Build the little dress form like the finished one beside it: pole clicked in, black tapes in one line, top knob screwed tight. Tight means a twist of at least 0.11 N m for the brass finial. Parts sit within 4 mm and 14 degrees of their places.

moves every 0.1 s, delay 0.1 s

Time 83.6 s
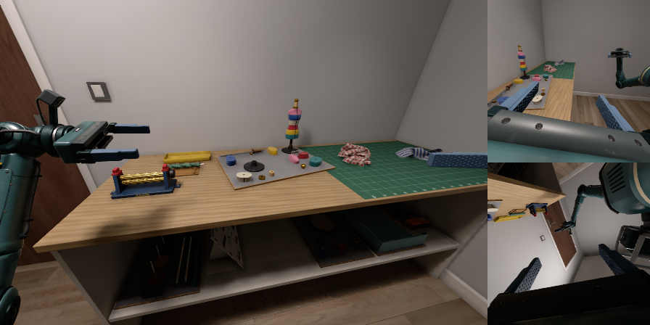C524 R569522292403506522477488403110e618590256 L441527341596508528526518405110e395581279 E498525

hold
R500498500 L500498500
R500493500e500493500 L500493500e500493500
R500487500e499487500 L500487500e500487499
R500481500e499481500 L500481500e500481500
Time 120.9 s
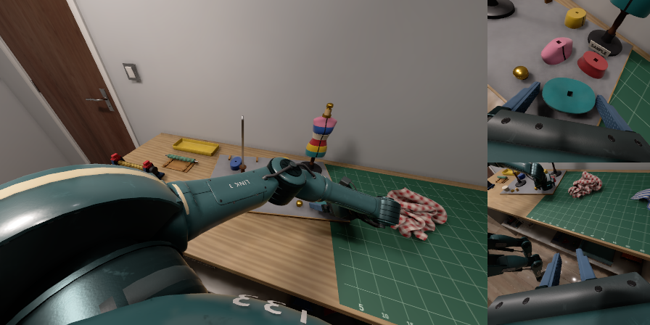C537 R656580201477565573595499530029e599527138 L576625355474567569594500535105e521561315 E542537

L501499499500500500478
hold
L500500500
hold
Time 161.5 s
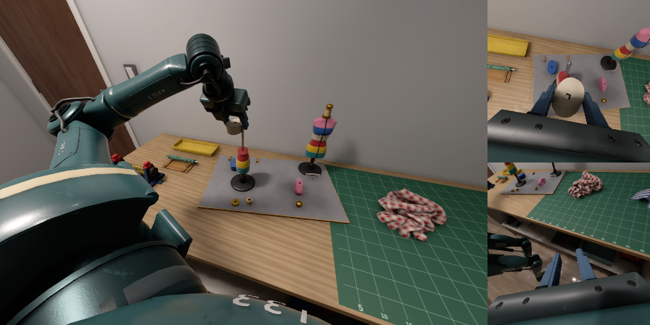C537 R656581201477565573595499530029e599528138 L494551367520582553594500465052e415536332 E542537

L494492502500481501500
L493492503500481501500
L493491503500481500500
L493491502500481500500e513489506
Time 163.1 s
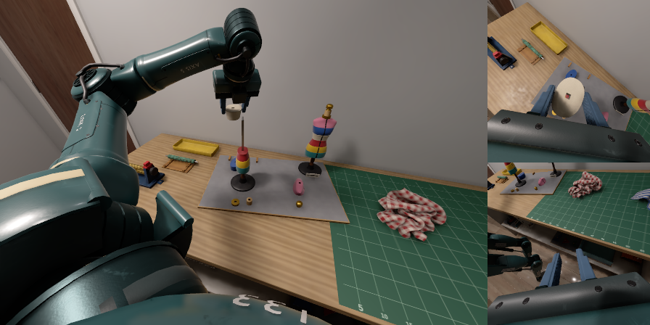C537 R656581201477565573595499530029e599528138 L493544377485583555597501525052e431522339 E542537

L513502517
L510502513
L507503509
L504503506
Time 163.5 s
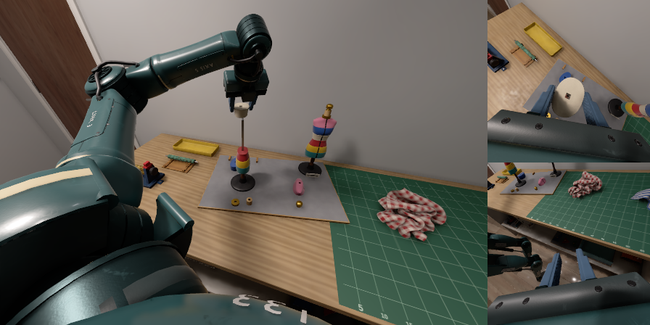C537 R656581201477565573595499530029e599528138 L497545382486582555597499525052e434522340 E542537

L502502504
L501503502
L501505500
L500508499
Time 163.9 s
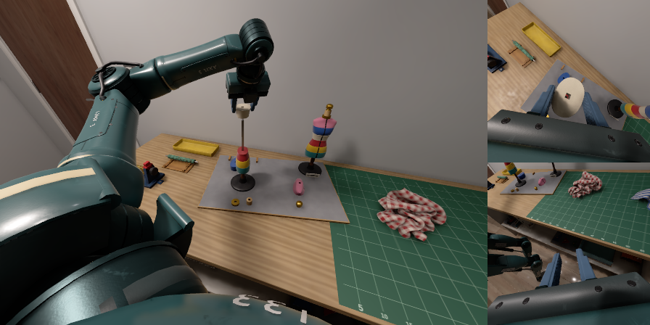C537 R656581201477565573595499530029e599528138 L498546384486582555597499525052e436522341 E542537

L500509500
L500509500
L500509500
L500509500
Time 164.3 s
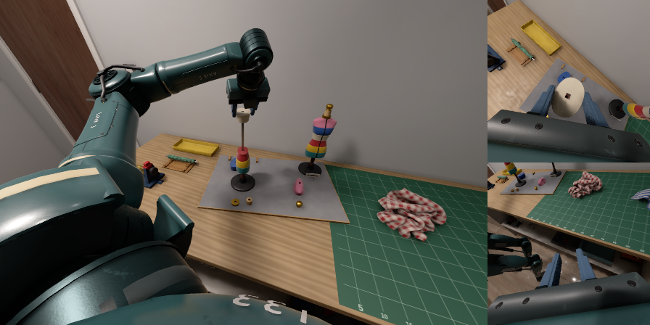C537 R656581201477565573595499530029e599528138 L498550384486582555597499525052e435524341 E542537

L500508500
L500505500
hold
hold
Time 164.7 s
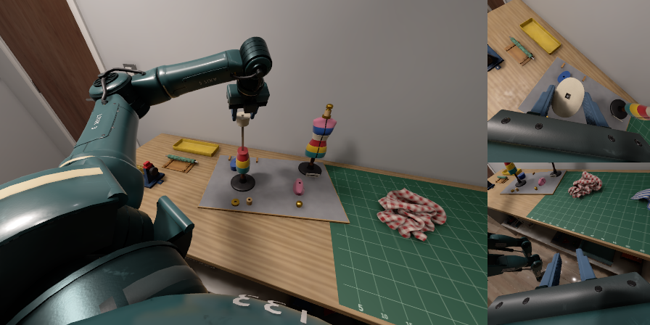C537 R656581201477565573595499530029e599528138 L498553384486582555597499525052e434525341 E542537

L500511500
L500524500e494504499
L500534500
L500538500
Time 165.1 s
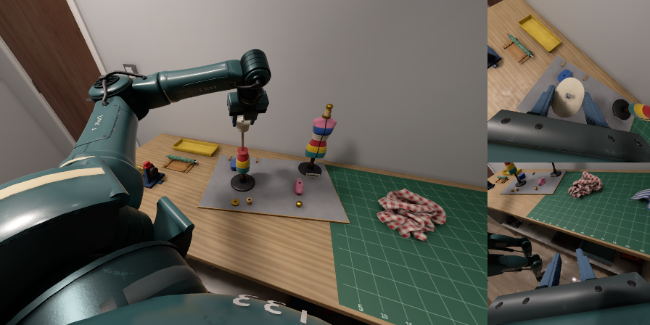C537 R656581201477565573595499530029e599528138 L498562384486582555597499525052e433527341 E542537

L500538500
L500534500
L499526500
L500518500
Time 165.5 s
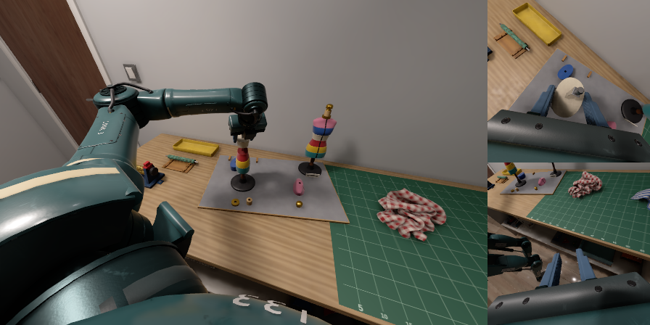C537 R656581201477565573595499530029e599528138 L498576384486582555597499526052e432531341 E542537

L500512500
L500509500
L500505500
hold
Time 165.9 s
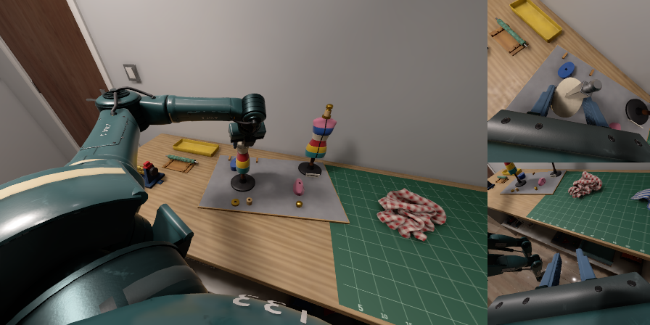C537 R656581201477565573595499530029e599528138 L498580384486582555597499526052e432533342 E542537

hold
hold
L500499500500500500513
hold
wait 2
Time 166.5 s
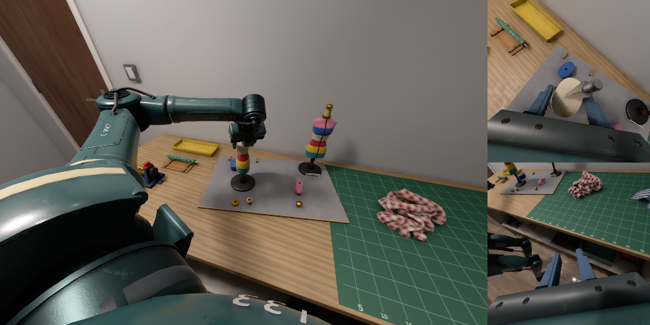C537 R656581201477565573595499530029e599528138 L498580384486582555597499525065e432533342 E542537

hold
hold
L502488492
L503476484500501500533
L498470481500503500500
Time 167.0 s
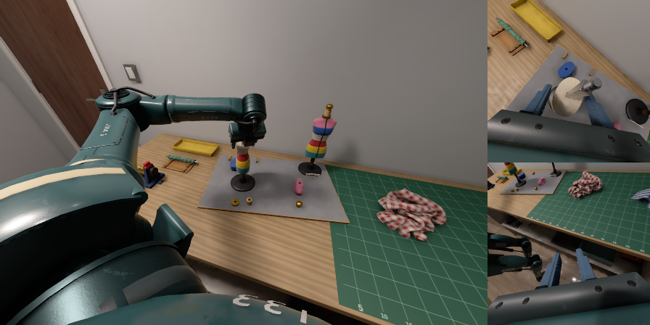C537 R656581201477565573595499530029e599528138 L498578382486582555597499526065e432532341 E542537

L491472483500507500500
L482482491500512500500
L474493500500516500500
L470499504500518500500
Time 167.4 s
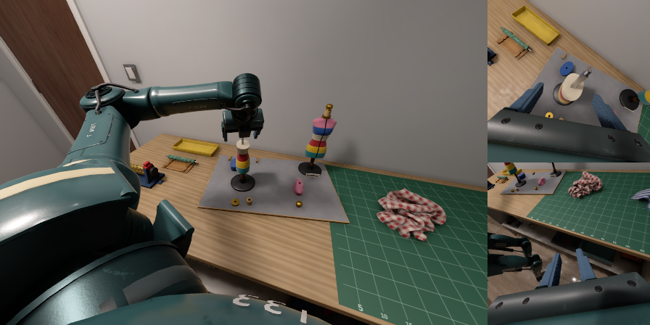C537 R656581201477565573595499530029e599528138 L493567376494582557599499512098e421533336 E542537

L469500505501519500500
L470501505501519500500
L471502506500519500500
L474503507500519500500
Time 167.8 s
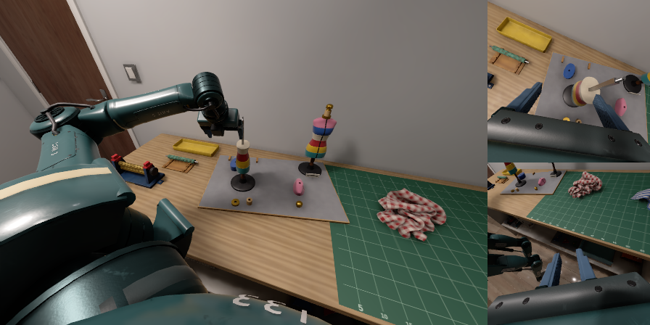C537 R656581201477565573595499530029e599528138 L480567378511582557599499483098e404541322 E542537

L478506508501519500500
L483509509501519501500e484515478
L487511510500519501500
L492514512500519500500
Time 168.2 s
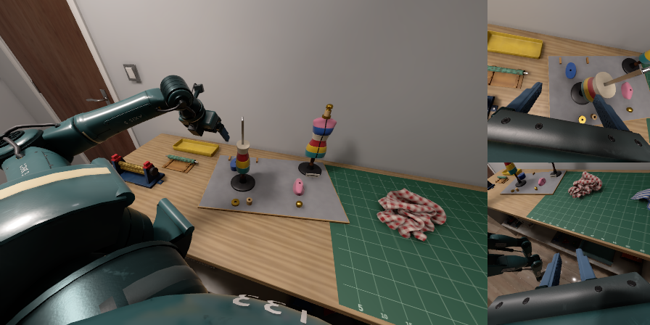C537 R656581201477565573595499530029e599528138 L472570381527581552590499456098e397546313 E542537

L495517513501519500500
L499518514501519500500
L503521515500519501500
L508523516501519501500
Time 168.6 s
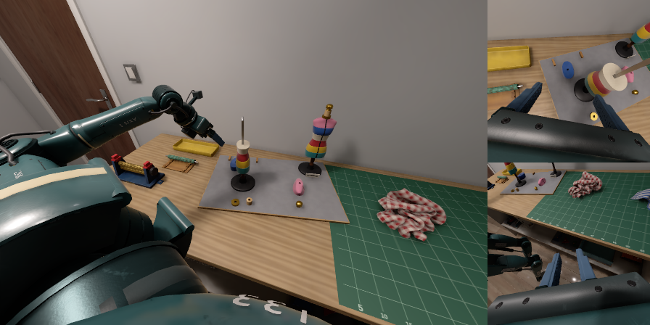C537 R656581201477565573595499530029e599528138 L470578387541581542574498432098e397546313 E542537

L510525517501519500500
L511526517501519500500
L512526517501519500500
L512526517501519500500
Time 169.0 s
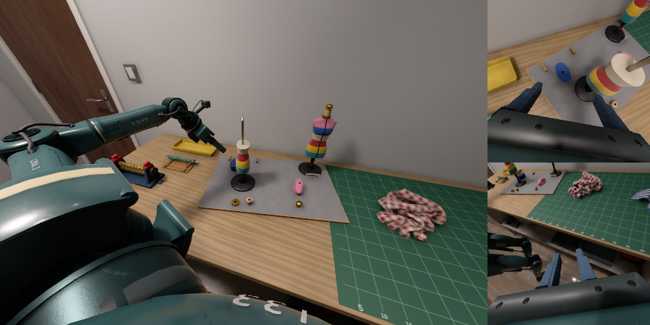C537 R656581201477565573595499530029e599528138 L475589394551581530551499414098e402543320 E542537

L512526518501519501500
L512526517500519501500
L512527517500519500500
L511527517501519500500e540497528
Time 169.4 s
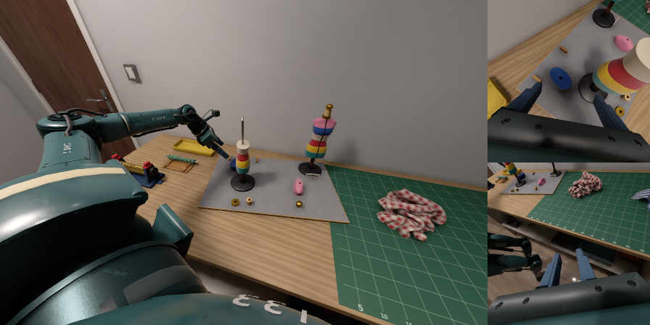C537 R656581201477565573595499530029e599528138 L480600402557581514525499403098e415540332 E542537

L510526517501519501500e544501527
L510523516501517500500
L510521513500515500500
L506513508501509500500
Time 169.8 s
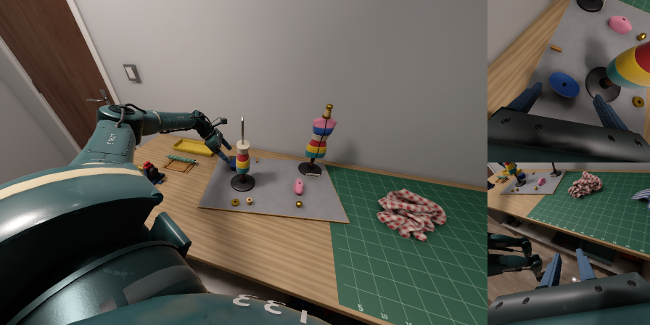C537 R656581201477565573595499530029e599528138 L484611409559580498498499400098e434543343 E542537

L502504504501503500500
hold
L499500500
L500502500
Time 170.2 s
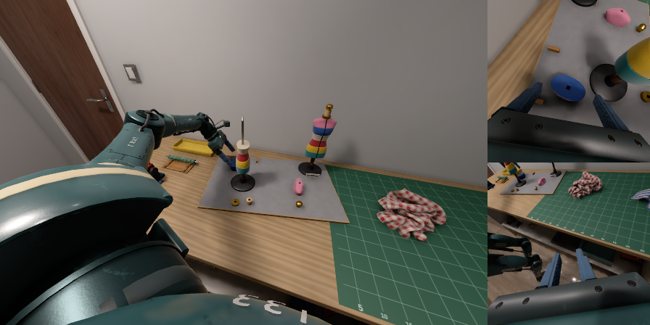C537 R656581201477565573595499530029e599528138 L485613411559580496493500400098e438545344 E542537

L503507500499499500500
L507514500499498499500
L509517500
L511516500
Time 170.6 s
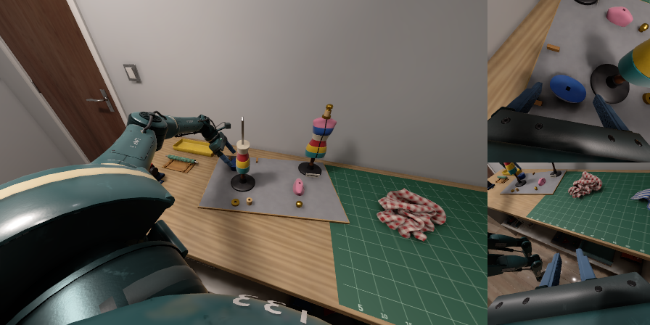C537 R656581201477565573595499530029e599528138 L487617410560580496495499400098e440548344 E542537

L512515499
L511514499
L506509500
L502503500
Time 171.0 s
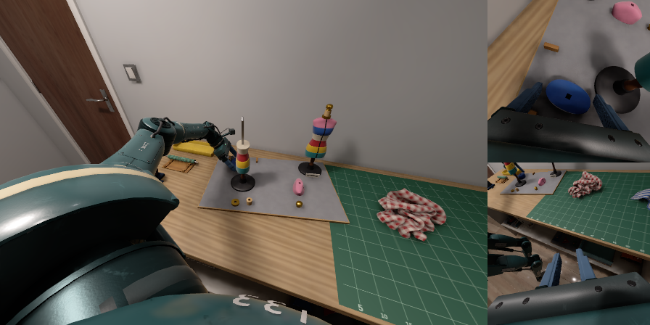C537 R656581201477565573595499530029e599528138 L492623410560580496495499400098e444551345 E542537

hold
L499500500500500500478
hold
hold
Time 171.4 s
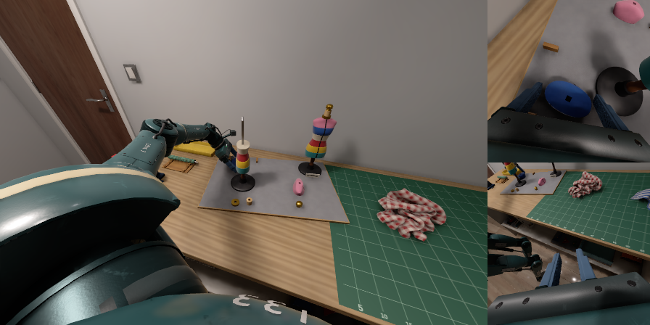C537 R656581201477565573595499530029e599528138 L492623410560580496495499400095e444551345 E542537

hold
hold
hold
L500500500500500500495
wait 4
L500485500
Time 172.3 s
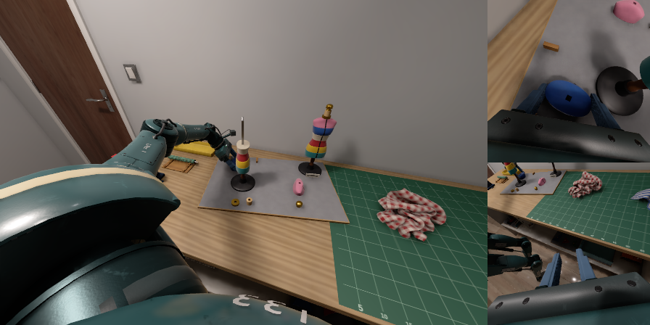C537 R656581201477565573595499530029e599528138 L492623410560580496495499400079e444551345 E542537

L500469500
L500456500500498500500
L500450501500496500500
L499447501500495500500e481473493
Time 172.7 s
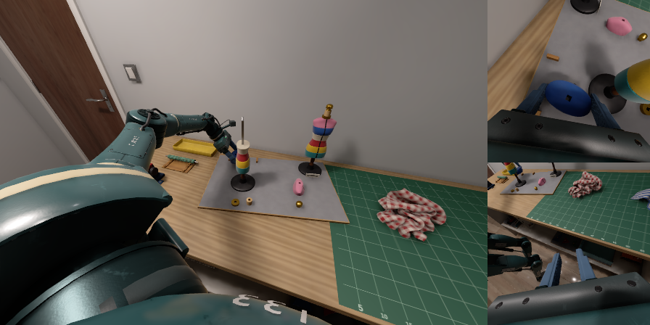C537 R656581201477565573595499530029e599528138 L492606411560580498498499400079e436542343 E542537

L499447499500494500500e482474493
L498447495500494500500
L497447491500493500500
L496448488500493500500
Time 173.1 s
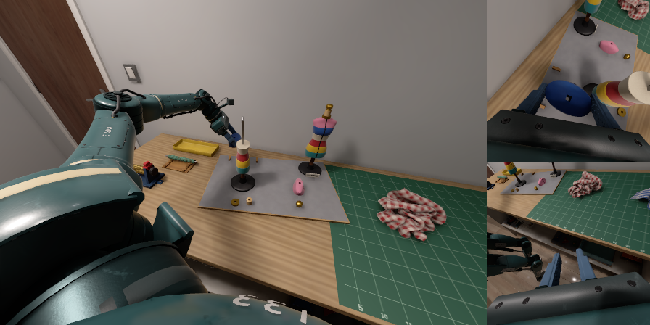C537 R656581201477565573595499530029e599528138 L491586409560580503506499400079e430534341 E542537

L495449486500494500500
L494450484500494500500
L494450484500493500500
L494450484500493500500
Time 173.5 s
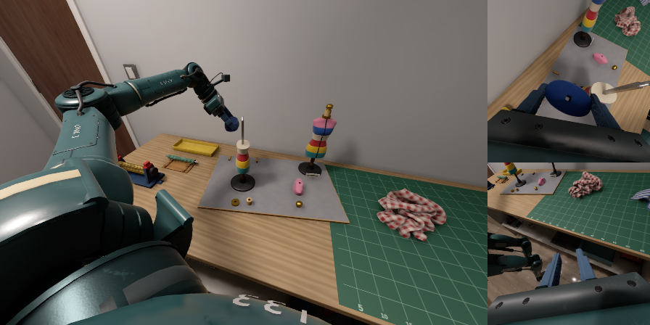C537 R656581201477565573595499530029e599528138 L489562402559580510517500401079e418529333 E542537

L494453484500494500500
L496460487500495500500
L497470490500496500500
L499483495
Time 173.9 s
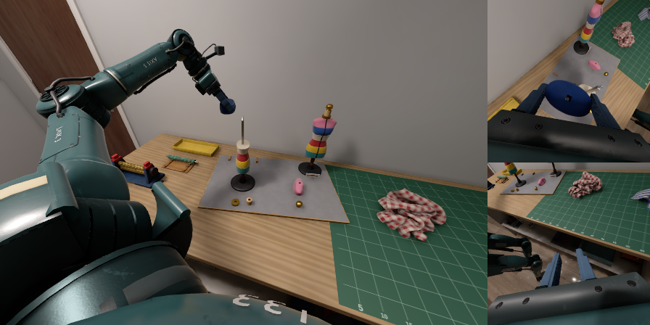C537 R656581201477565573595499530029e599528138 L487546397558580515525500403079e415528332 E542537

hold
hold
L500501500
L501500499
L506500494500500499500
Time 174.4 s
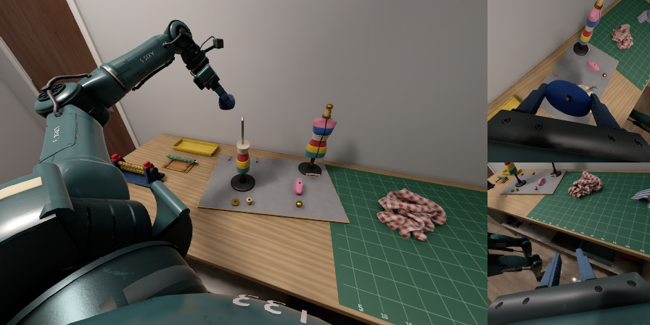C537 R656581201477565573595499530029e599528138 L487543396557581515525500403079e415528331 E542537

L513501488500500498500
L519502482499500498500e497501498
L523503479e498498498
L522503481499500498500
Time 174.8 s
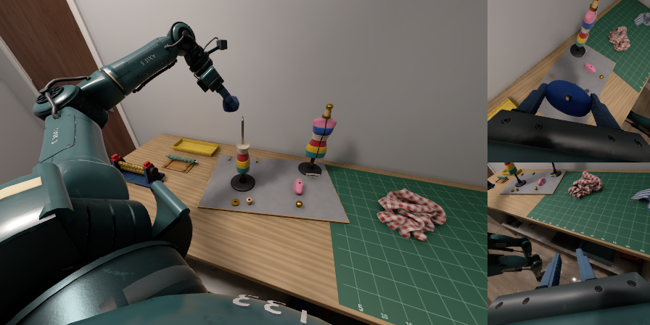C537 R656581201477565573595499530029e599528138 L493544390559579515526499403079e414528330 E542537

L517503484
L512503488500500498500
L508502492
L505502495
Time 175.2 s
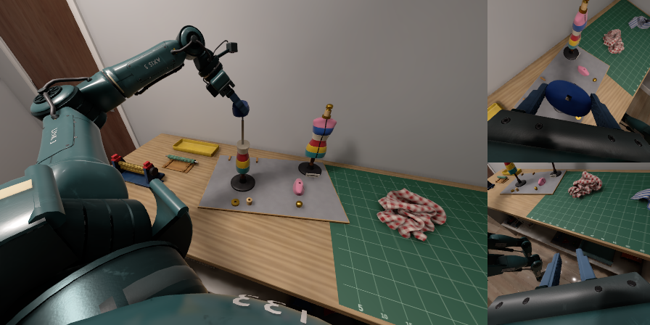C537 R656581201477565573595499530029e599528138 L500545384561578515526498403079e414529330 E542537

L503502497
L501504499
L500506500
L500508500
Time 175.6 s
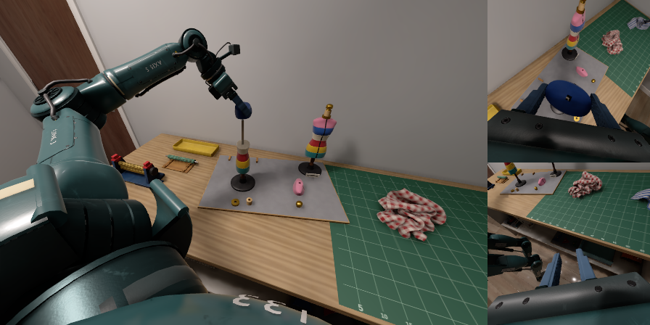C537 R656581201477565573595499530029e599528138 L501546383561578515526498403079e414529330 E542537

L500508500
L500508500
L500509500
L500509500
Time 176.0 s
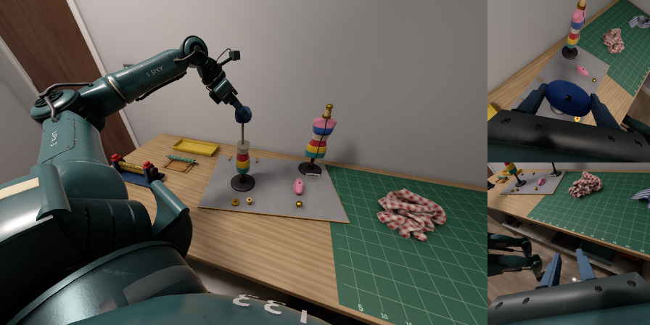C537 R656581201477565573595499530029e599528138 L501550383561578515526498403079e413531330 E542537

L500509500
L500506501
hold
hold
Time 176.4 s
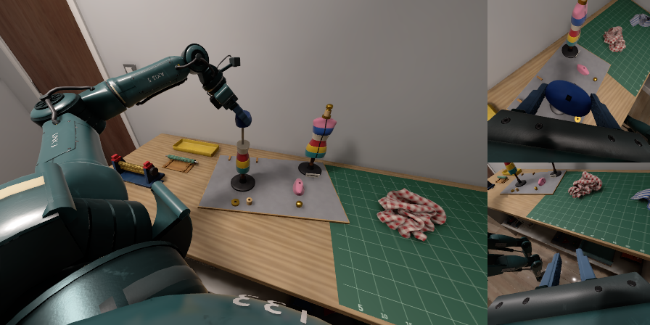C537 R656581201477565573595499530029e599528138 L501553383561578515526498403079e412532330 E542537

L500512501
L500525501
L500534501
L500536500
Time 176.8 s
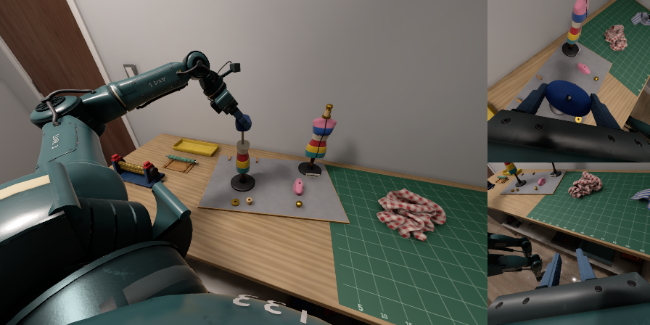C537 R656581201477565573595499530029e599528138 L501558383561578515526498403079e411533329 E542537

L500530501
L500521501
L500514501
L499510501
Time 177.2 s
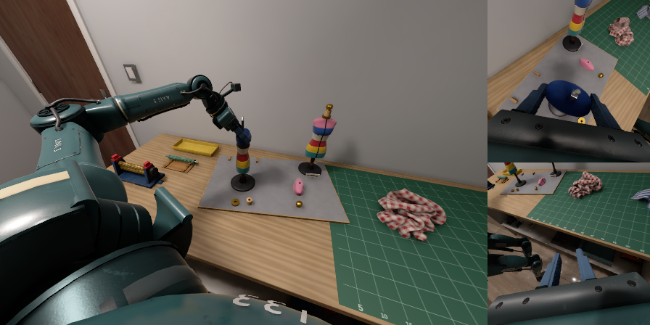C537 R656581201477565573595499530029e599528138 L501571383561578515526498403079e410537328 E542537

L499505501
L500502501500500500500
hold
hold
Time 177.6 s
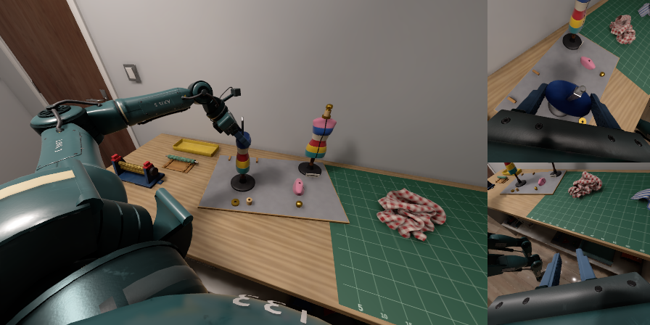C537 R656581201477565573595499530029e599528138 L501573383561578514526498403079e410537328 E542537

L500500501500500500513
hold
hold
hold
hold
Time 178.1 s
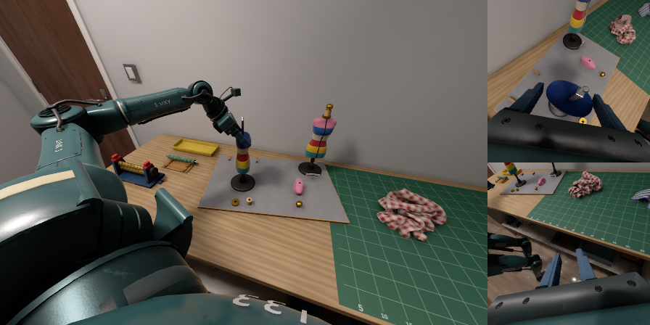C537 R656581201477565573595499530029e599528138 L501573383561578514526498403092e410537328 E542537

hold
L492490498
L483478496
L476469494
L473466494
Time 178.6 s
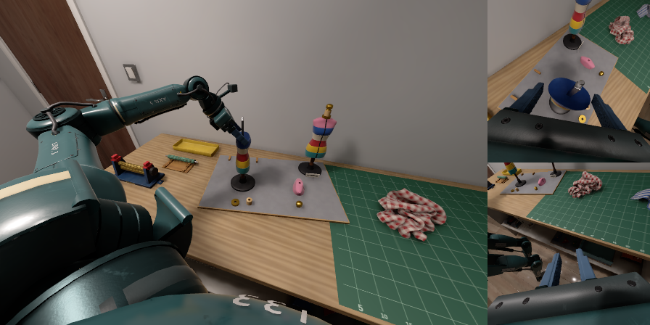C537 R656581201477565573595499530029e599528138 L498569382561578515526498403092e408538326 E542537

L475469495
L481476496
L490487497
L497496499
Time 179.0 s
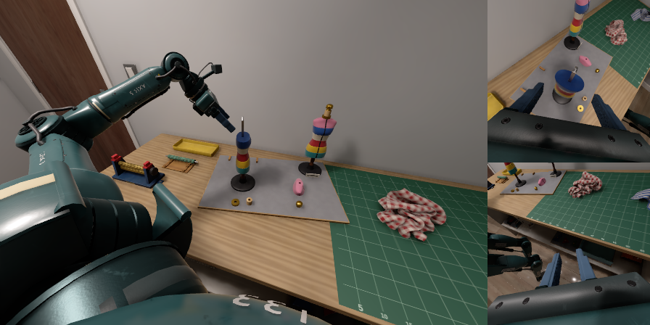C537 R656581201477565573595499530029e599528138 L487555379561578515526498403092e404541323 E542537

hold
hold
B500500502
B500500509
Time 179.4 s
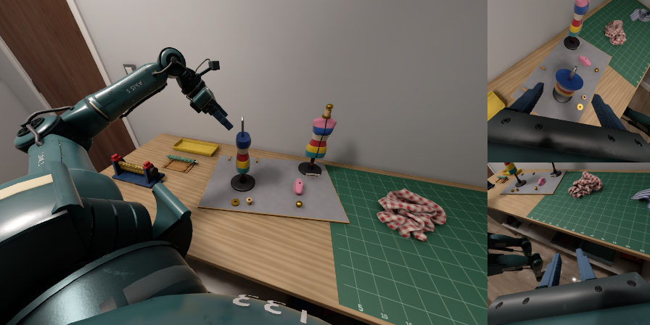C537 R656581201477565573595499530029e599528138 L487555379561578514525498403092e404541323 E542537

B500500518
B500500527
B500500536
B500500545
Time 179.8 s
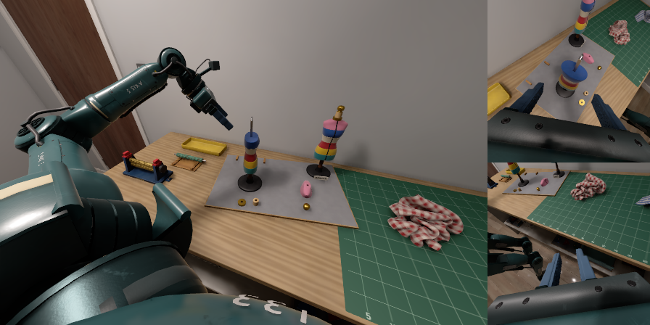C537 R656581201477565573595499530029e599528138 L487555379561578514525498403092e404541323 E542537

B500499552
B500499559
B500499566
B500500571
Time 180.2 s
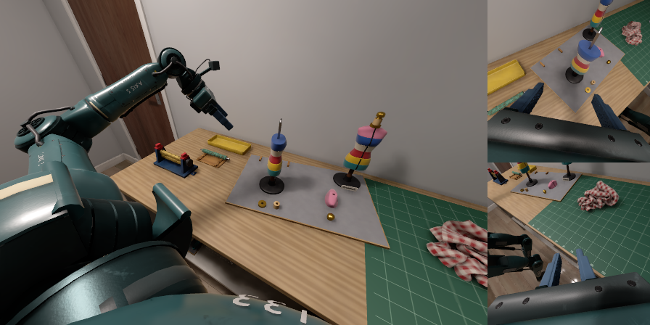C537 R656581201477565573595499530029e597528136 L486555379561578514525498403092e407541325 E542537

B500500575
B500500578
B500499580
B500499581
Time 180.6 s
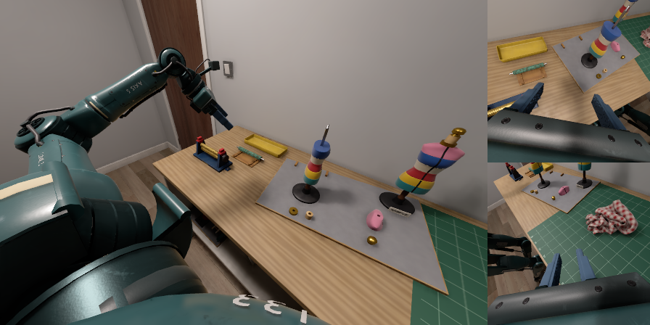C537 R656581201477565573595499530029e599528138 L487555379561578514525498403092e404541323 E542537

B500499581
B500499580
B500499578
B500500575
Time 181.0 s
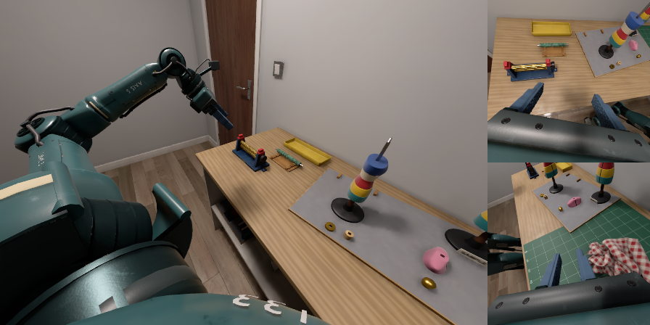C537 R656581201477565572595499530029e599528138 L487555379561578514525498403092e404541323 E542537

B500500570
B500500565
B500499558
B500499551
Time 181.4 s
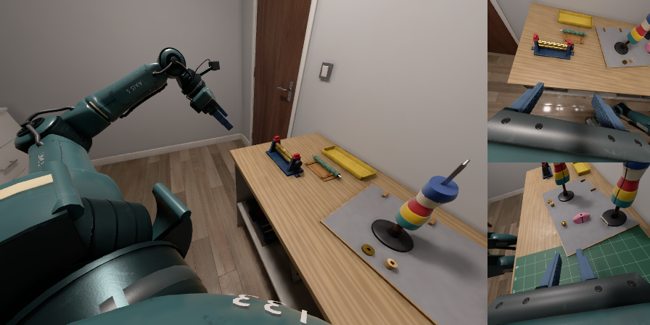C537 R656581201477565572595499530029e600528138 L487555379561578514525498403092e404541323 E542537

B500499543
B500500535
B500500527
B500500517
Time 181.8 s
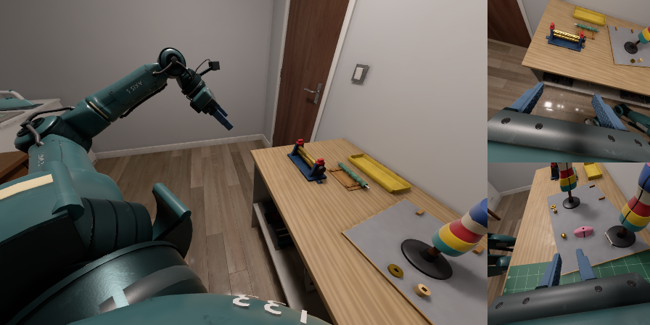C537 R656581201477565572595499530029e599528137 L487555379561578514525498403092e405541324 E542537

B500500508
hold
hold
hold
E489501
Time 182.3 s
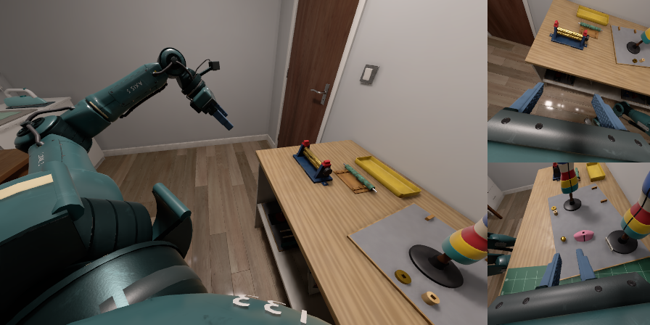C537 R656581201477565573595499530029e599528138 L487555379561578514525498403092e404541323 E542537

E465501
E432501
E400501
E374501
